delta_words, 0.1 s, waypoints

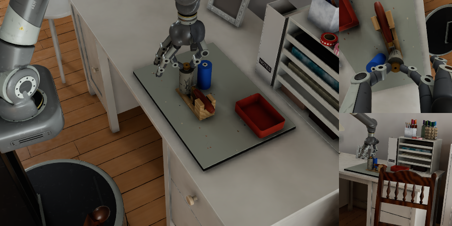R 40 901 1063, 0 100 0, -99 0 -14, 19, tips 0 -22 175, 30 98 175, 0 20 176, -30 98 175. Base. Camera 1051, -1 73 68, 100 2 0

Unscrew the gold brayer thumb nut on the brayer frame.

R up 2 ccw 11 close 14t500529486i500496501m500457475r500496501 B500500500
